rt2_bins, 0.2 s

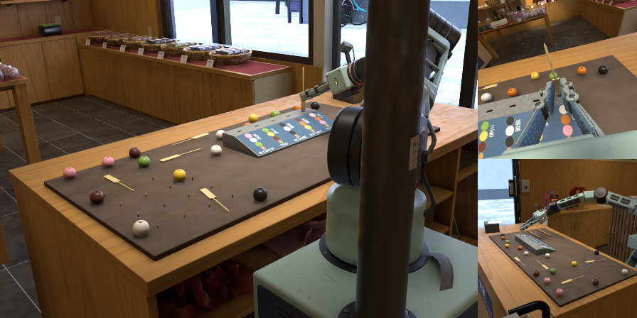R 669 -543 107, 90 2 -44, 4 -100 3, 14. Base. Camera -352 532 468, 74 -58 -35, -63 -77 -5

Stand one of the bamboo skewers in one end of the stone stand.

0 128 128 125 128 128 128 255 128 128 128
